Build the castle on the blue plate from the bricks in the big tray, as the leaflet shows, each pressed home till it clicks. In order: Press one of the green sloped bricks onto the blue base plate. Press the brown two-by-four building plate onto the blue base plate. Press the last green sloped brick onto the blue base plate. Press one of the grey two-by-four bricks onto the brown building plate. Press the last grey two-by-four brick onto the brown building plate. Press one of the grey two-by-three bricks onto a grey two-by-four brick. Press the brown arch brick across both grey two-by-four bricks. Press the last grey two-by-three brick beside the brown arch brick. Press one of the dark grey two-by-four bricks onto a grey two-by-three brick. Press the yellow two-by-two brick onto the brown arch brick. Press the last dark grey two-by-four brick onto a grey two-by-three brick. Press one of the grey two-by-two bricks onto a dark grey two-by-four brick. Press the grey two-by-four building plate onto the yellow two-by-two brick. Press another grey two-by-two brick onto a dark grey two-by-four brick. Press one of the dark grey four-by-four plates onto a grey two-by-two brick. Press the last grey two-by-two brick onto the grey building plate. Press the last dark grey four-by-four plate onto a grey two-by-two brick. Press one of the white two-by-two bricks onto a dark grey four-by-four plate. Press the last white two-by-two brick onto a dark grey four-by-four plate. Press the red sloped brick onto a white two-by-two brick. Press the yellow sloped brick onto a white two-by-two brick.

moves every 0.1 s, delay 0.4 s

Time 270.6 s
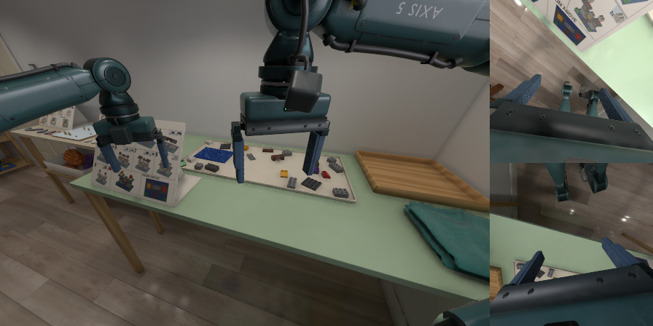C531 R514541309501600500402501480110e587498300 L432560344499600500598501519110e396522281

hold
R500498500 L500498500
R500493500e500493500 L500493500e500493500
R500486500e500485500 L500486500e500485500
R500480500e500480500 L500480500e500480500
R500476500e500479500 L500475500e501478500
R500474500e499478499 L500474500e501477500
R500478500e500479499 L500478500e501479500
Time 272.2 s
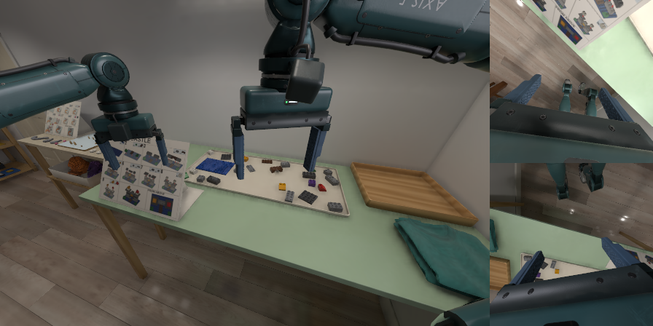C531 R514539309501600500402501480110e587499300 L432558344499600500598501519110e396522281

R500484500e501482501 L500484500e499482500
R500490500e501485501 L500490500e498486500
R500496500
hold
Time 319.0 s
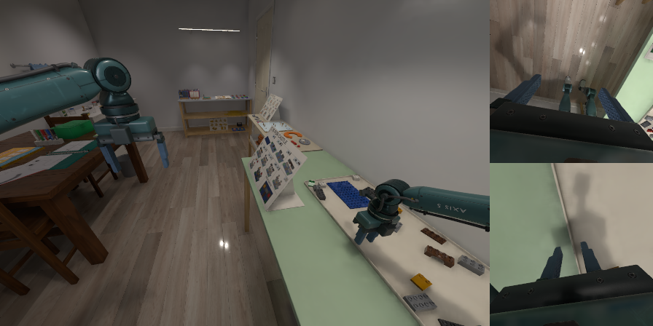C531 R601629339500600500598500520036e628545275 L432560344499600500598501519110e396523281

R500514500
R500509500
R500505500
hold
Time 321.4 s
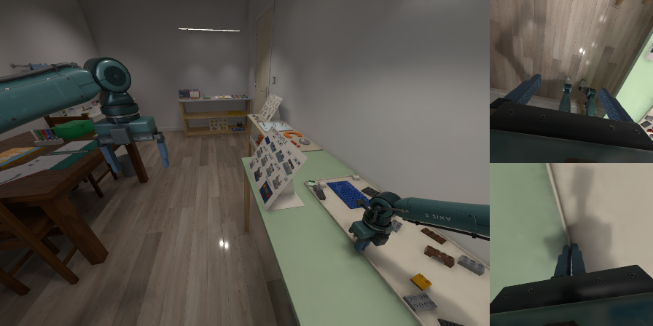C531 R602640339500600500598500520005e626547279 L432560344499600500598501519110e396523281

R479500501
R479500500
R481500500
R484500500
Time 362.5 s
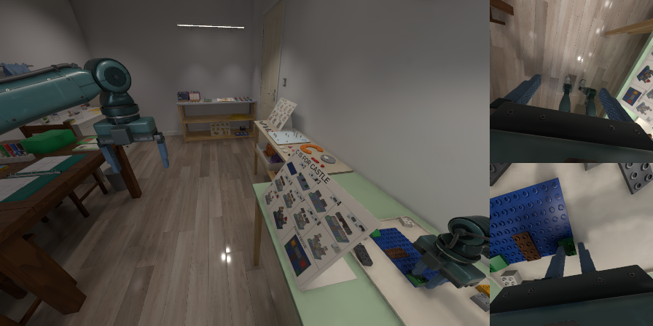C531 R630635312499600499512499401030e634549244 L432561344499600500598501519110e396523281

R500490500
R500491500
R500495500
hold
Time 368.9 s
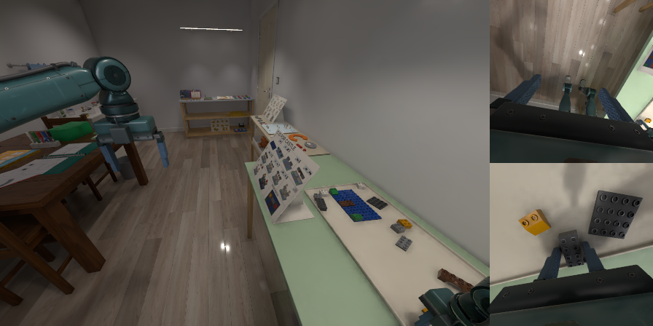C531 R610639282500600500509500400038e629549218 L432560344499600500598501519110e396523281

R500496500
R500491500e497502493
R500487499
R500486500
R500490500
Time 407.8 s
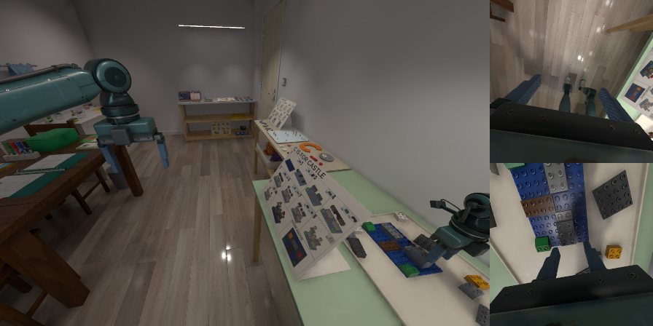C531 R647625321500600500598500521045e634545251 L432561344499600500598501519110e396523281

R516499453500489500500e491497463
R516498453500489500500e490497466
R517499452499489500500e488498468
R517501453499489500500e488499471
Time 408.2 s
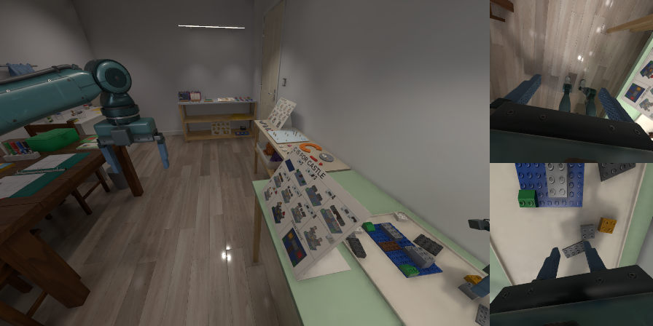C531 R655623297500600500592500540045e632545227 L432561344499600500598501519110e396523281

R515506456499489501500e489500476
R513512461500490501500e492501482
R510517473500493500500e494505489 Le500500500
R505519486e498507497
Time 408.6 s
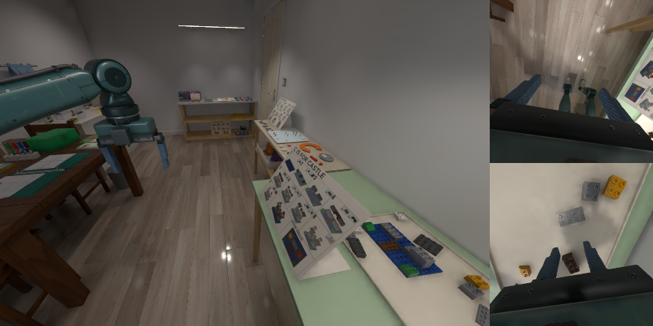C531 R663622276501600500584500555045e626544212 L432561344499600500598501519110e396523281

R502516495499499500500e500505501
R500511499e500504501
R500506501
hold
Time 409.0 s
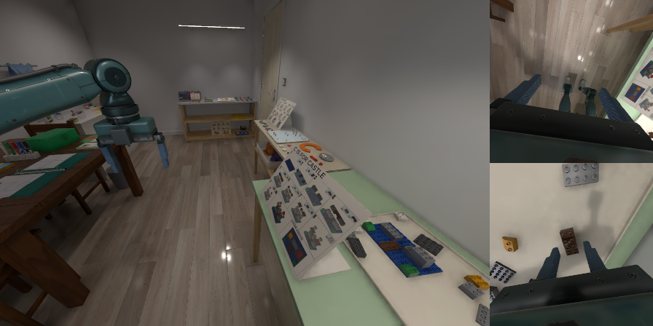C531 R668627263500600500576500565045e624545207 L432561344499600500598501519110e396523281

hold
hold
hold
R498507499501500499500
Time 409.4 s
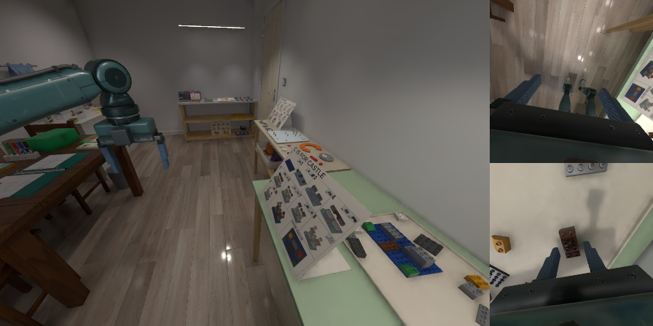C531 R668633261500600499576501566045e624548208 L432561344499600500598501519110e396523281

R497513498
R498514499501500500500
R500513500
R501509500
R500505500
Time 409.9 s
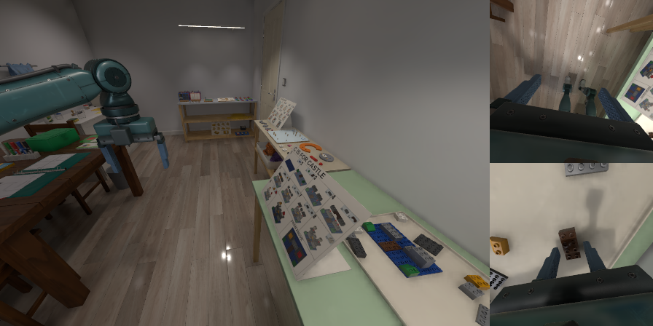C531 R668635261501600500576500565045e624548208 L432561344499600500598501519110e396523281

hold
hold
hold
R500500499500500500460
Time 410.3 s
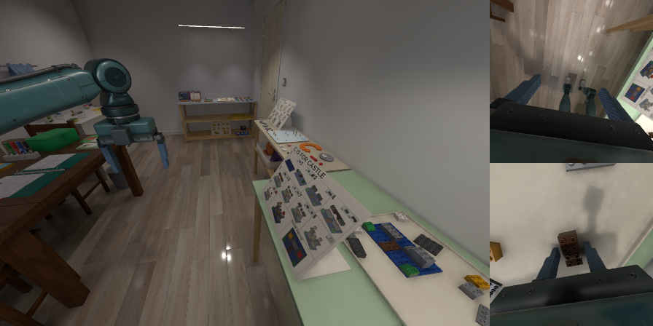C531 R667639261500600501576499565045e624550209 L432561344499600500598501519110e396523281

R500500499500500500460
R500500500500500500460
R500500500500500500465
hold
hold
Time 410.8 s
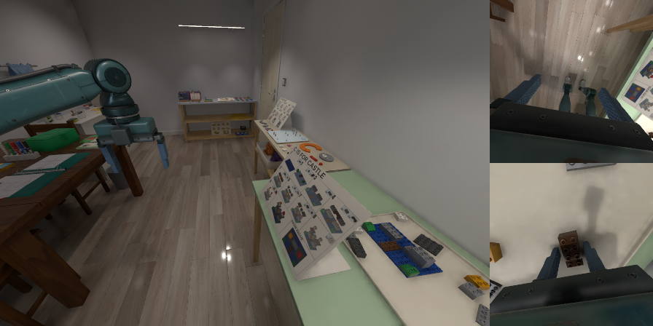C531 R667640261500600501576499565035e624550209 L432561344499600500598501519110e396523281

R500496500
R500489501500501500500
R499481505500502500500
R497473511500503500500e500491499
R493473521500505500500e502492503
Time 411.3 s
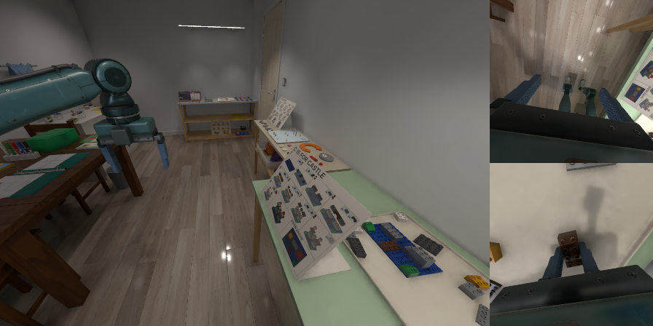C531 R667640261500600501576499565031e624550209 L432561344499600500598501519110e396523281

R489479534500507500500e507495513
R487487544500508500500e512499524
R486493549500509501500e513499529
R485497550500509501500e513501534
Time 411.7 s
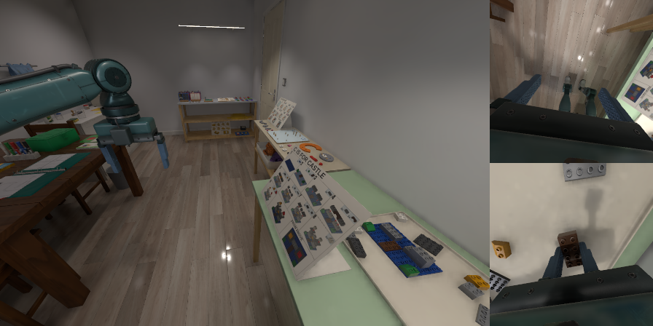C531 R667632263501600501577499563031e624547208 L432561344499600500598501519110e396523281

R485499550500509500500e511503535
R485499551501510499500e510504538
R485499550501510500500
R485499550500509500500
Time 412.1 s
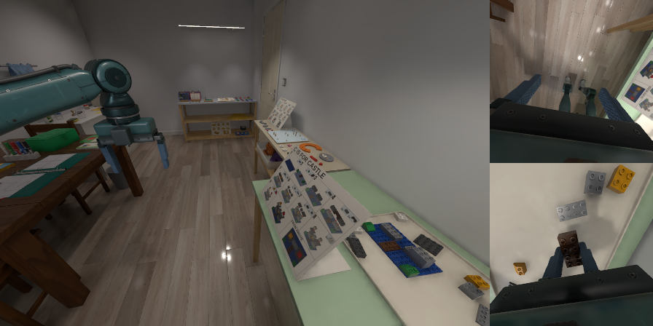C531 R661625281500600500585500553031e629545217 L432561344499600500598501519110e396523281

R485499550500509500500
R485499550501509500500
R485498551501510500500
R485500550500510500500
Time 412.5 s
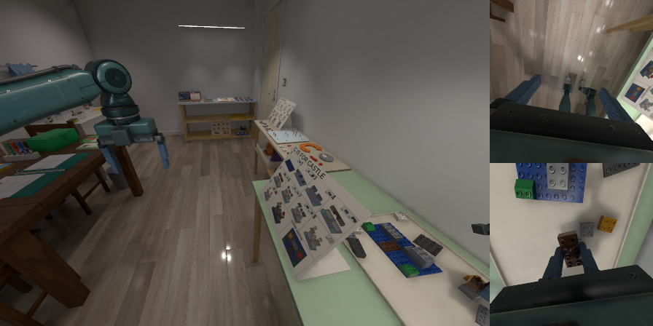C531 R654625303500600501592500540031e633547235 L432561344499600500598501519110e396523281

R486502548500509500500
R488505540501507499500
R491509529501505499500
R496511516501503500500
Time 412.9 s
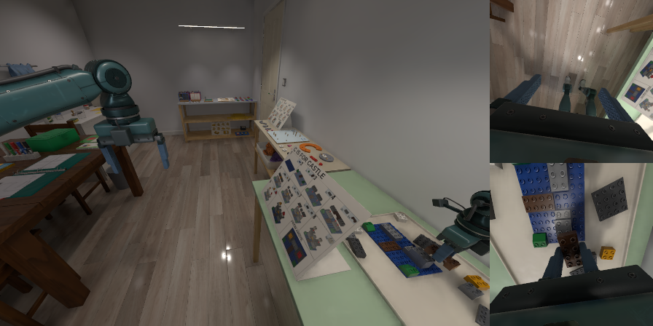C531 R646624329500600500597500524031e632546261 L432561344499600500598501519110e396523281

R499511506
R500507501
R500503500
hold
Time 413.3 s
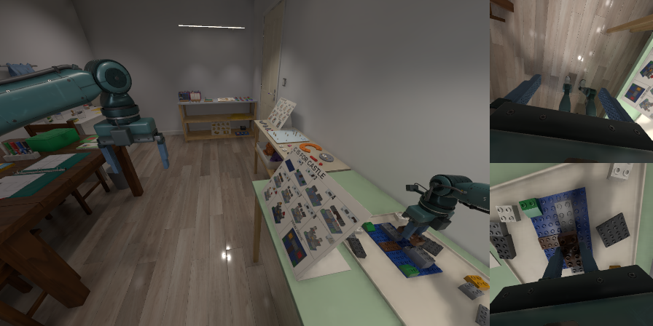C531 R642627343501600500599499515031e629547273 L432561344499600500598501519110e396523281

hold
hold
hold
hold
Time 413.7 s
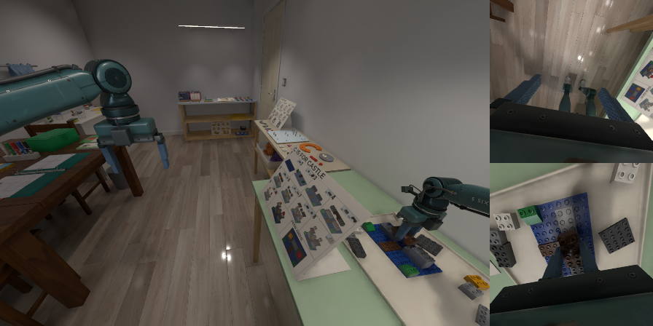C531 R641630345500600501599500514031e628548276 L432561344499600500598501519110e396523281

hold
R501503496499500500500
R502506492
R502506494499500500500
R501504497
R500503499
R500503499
hold
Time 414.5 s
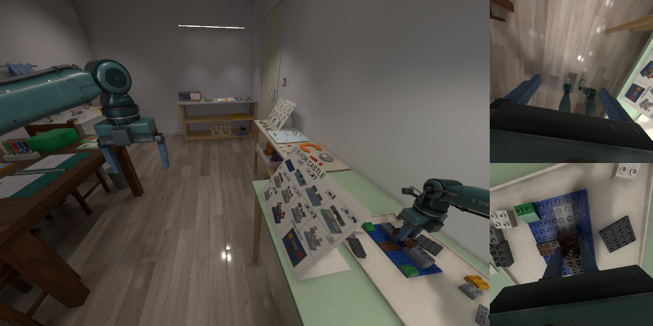C531 R642631343500600500599500514031e628548275 L432561344499600500598501519110e396523281

hold
hold
hold
hold
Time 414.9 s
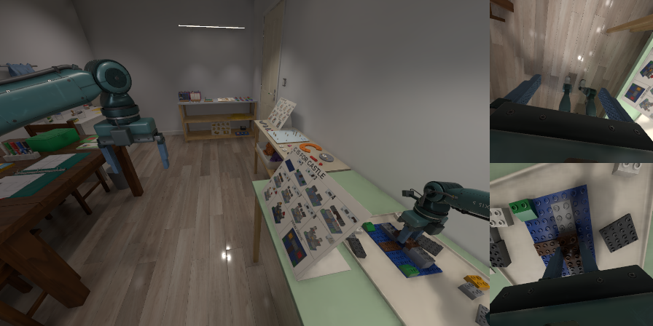C531 R642633343500600500599500514031e628548275 L432561344499600500598501519110e396523281

R500504500
R500507500
R500509500
R500510500
R500509500
R500508500
R500505500
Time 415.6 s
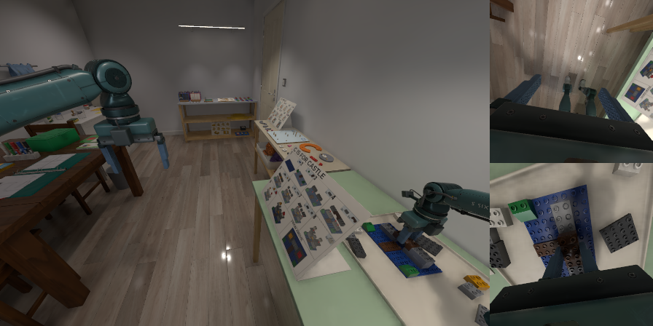C531 R642633343500600500599500514031e628548276 L432561345500600500598500519110e396523281

R500501500
hold
hold
hold
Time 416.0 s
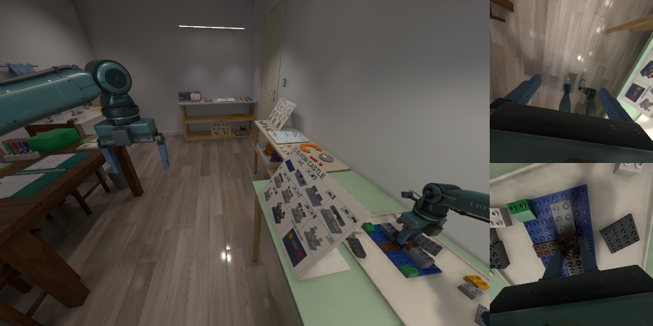C531 R642634343500600500599500514031e628549276 L432561345500600500598500519110e396523281

hold
R500501500500500500510
R500501500500500500509
hold
hold
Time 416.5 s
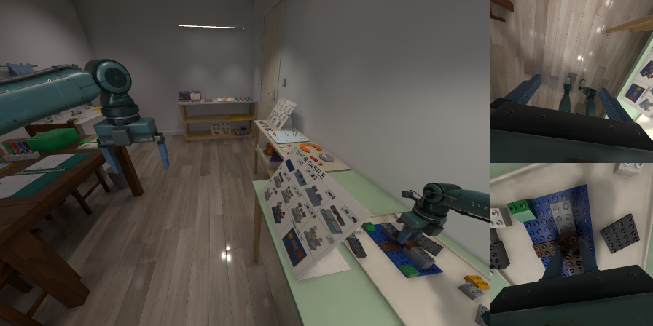C531 R642634343500600500599500514031e628548275 L432561344499600500598501519110e396523281

R500496500
R500491500
R500486500
R500482500
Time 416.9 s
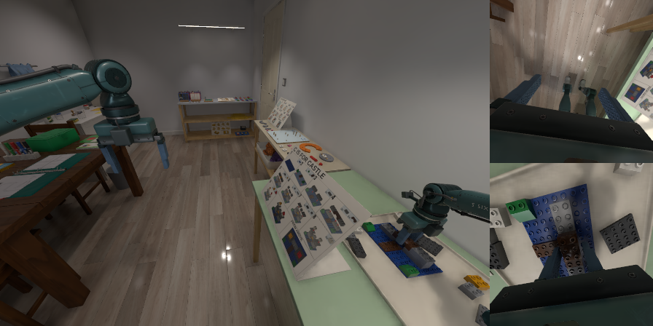C531 R642634343500600500599500514040e628548275 L432561344499600500598501519110e396523281

R500485501
R500493500
hold
hold
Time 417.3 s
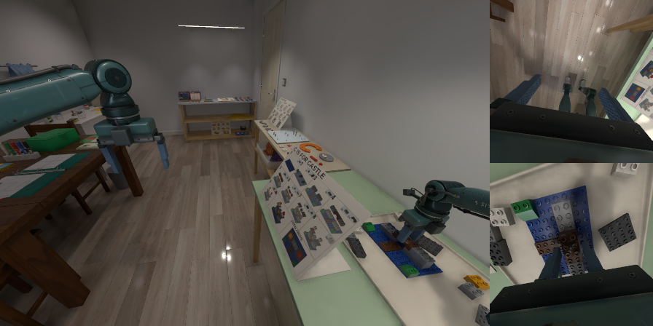C531 R642629342500600500599500514040e629547273 L432561344499600500598501519110e396523281

hold
B497500500
B489500500
B478500500
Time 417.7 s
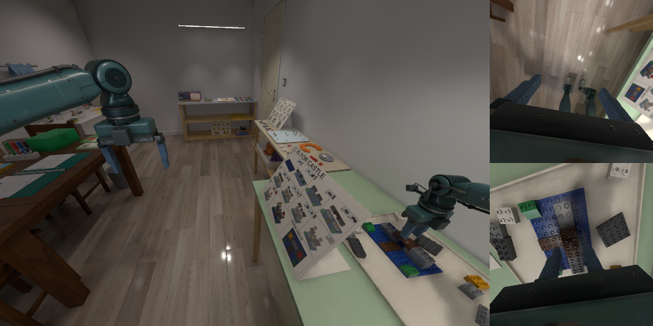C531 R642626343500600500599500514040e629547272 L432561344499600500598501519110e396523281

B468500501
B458500501
B450500501
B443499501
B439499501
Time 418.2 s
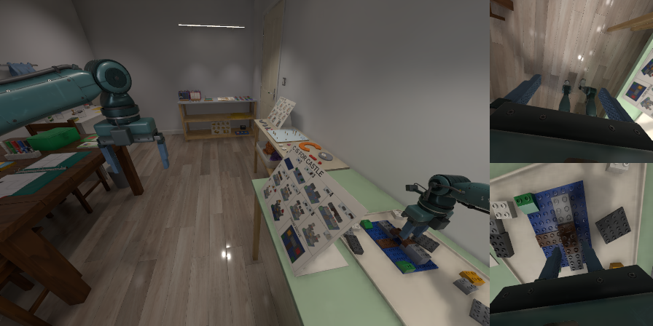C531 R642627342500600500599500514040e629547272 L432561344500600499598501519110e396523280

B436500501
B436500501
B438500501
B440500501
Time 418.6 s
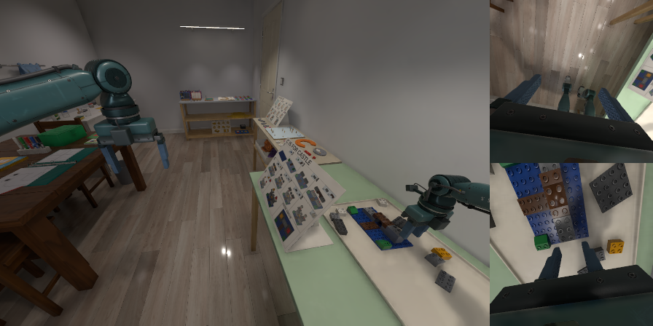C531 R642626343500600500599500514040e629547273 L432561344500600500598501519110e396523281

B446500501
R500500501 B453499501
B462499501
B471500500
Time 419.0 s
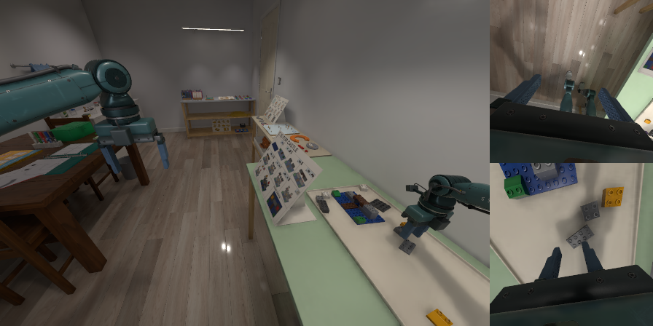C531 R642626343500600500599500514040e629547269 L432561344499600500598501519110e396523278

B482500500
R499500501499500500500 B492500500
hold
R500501501
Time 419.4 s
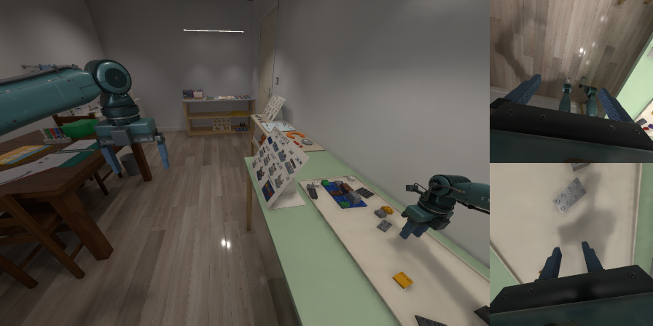C531 R642626343500600500599500514040e629547273 L432561345499600500598501519110e396523281

hold
hold
hold
hold
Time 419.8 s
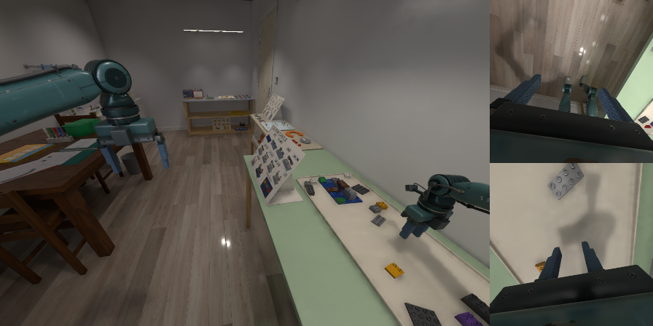C531 R642626343500600499599500514040e629547273 L432561344499600500598501519110e396523281

R499497498
R497494494
R493491481501498500500
R487490467501497501500
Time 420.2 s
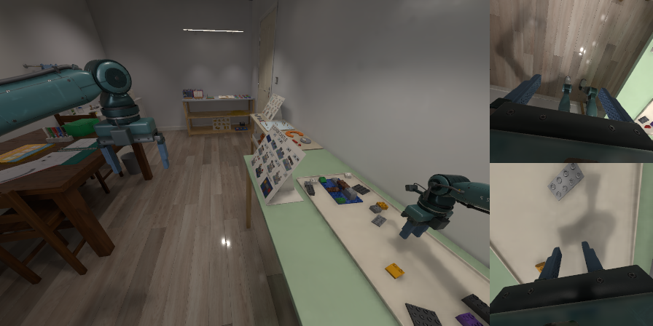C531 R642626343500600499599500514040e629547273 L432561344499600500598501519110e396523281

R484494457500497501500
R482500452499497500500
R481503450499497500500
R480504451500496501500e501497453
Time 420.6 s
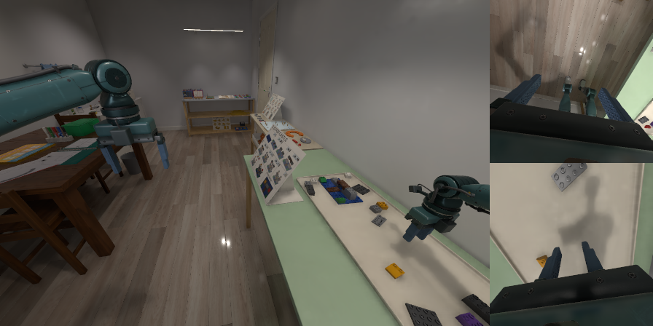C531 R639623334500600500599500516040e632546262 L432561344499600500598501519110e396523281

R480504450500496501500e497498453
R481504450500497501500e494497454
R482504450499497501500
R481504450499496500500
